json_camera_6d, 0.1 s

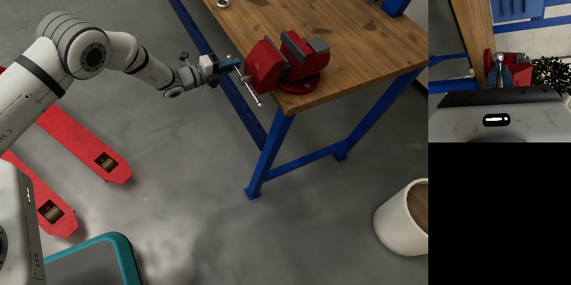R 70 -254 922, 90 -34 26, 6 -50 -86, 12. Camera 1597, 4 -52 -85
{"arm": {"position": [0.070, -0.254, 0.922], "rotation": [-0.423, -0.797, 0.432, 0.060, -0.500, -0.864], "gripper": 0.012}}

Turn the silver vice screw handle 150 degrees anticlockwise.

{"arm": {"position": [0.069, -0.251, 0.923], "rotation": [-0.425, -0.773, 0.471, 0.041, -0.536, -0.843], "gripper": 0.000}}
